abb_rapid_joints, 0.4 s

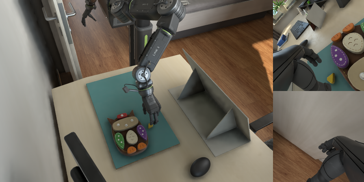R joints 82 128 -132 131 50 -31 19, 160 -427 688, -28 2 -96, 96 -1 -28, 81, tips 13 -10 103, 18 89 104, 3 90 105, -11 90 102, -24 88 86. L joints 51 128 -94 105 57 -47 102, 128 708 823, 0 1 -100, 13 -99 -1, 49, tips 13 -8 105, 20 -70 105, 5 -70 105, -8 -34 56, -18 -33 50. Torso joints 614. Base. Camera 371 1176 1571, -25 -63 -74, -93 36 0
T_ROB_R: MoveAbsJ [81.7,127.7,-132.1,130.5,50.4,-30.9,18.8], vmax, fine, tool0;
T_ROB_R: g_MoveTo 80.6;
T_ROB_R: Set_thumb [12.5,-10.4,103.3];
T_ROB_R: Set_index [17.7,89.0,104.3];
T_ROB_R: Set_middle [3.3,89.6,105.3];
T_ROB_R: Set_ring [-10.5,89.9,102.2];
T_ROB_R: Set_little [-23.7,87.9,85.8];
T_ROB_L: MoveAbsJ [50.6,127.6,-93.7,105.0,57.3,-47.2,102.2], vmax, fine, tool0;
T_ROB_L: g_MoveTo 49.3;
T_ROB_L: Set_thumb [12.7,-8.1,104.6];
T_ROB_L: Set_index [20.0,-69.8,105.0];
T_ROB_L: Set_middle [5.3,-70.1,105.4];
T_ROB_L: Set_ring [-8.1,-33.9,55.9];
T_ROB_L: Set_little [-17.6,-32.9,49.9];
Set_torso [613.5];
Set_base [0.0,0.0,0.0];

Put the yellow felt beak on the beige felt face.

T_ROB_L: MoveAbsJ [50.6,127.9,-94.8,104.5,57.3,-46.7,102.7], vmax, fine, tool0;
T_ROB_L: g_MoveTo 49.6;
T_ROB_L: Set_thumb [12.8,-7.9,104.1];
T_ROB_L: Set_index [20.0,-69.9,105.0];
T_ROB_L: Set_middle [5.4,-70.0,105.5];
T_ROB_L: Set_ring [-8.1,-34.0,56.0];
T_ROB_L: Set_little [-17.6,-32.9,50.2];
